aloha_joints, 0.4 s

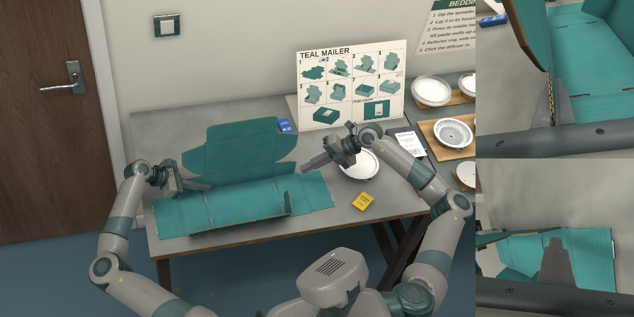R joints 73 47 -62 90 -72 69 -123, 690 -172 56, 15 71 -69, -28 -64 -72, 0. L joints 67 42 -60 74 123 -73 -68, 707 168 21, 1 -85 -52, -100 -1 0, 3. Torso joints 523. Base. Camera -414 402 1623, 60 -18 -78, -23 -97 5
[1.166, 0.734, -1.040, 1.288, 2.144, -1.268, -1.192, 0.02, 1.267, 0.823, -1.084, 1.576, -1.265, 1.196, -2.147, 0.00, 0.523, 0.000, 0.000, 0.000]

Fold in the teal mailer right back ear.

[1.167, 0.735, -1.041, 1.290, 2.142, -1.270, -1.198, 0.00, 1.260, 0.724, -1.068, 1.532, -1.333, 1.195, -2.527, 0.00, 0.523, 0.000, 0.000, 0.000]
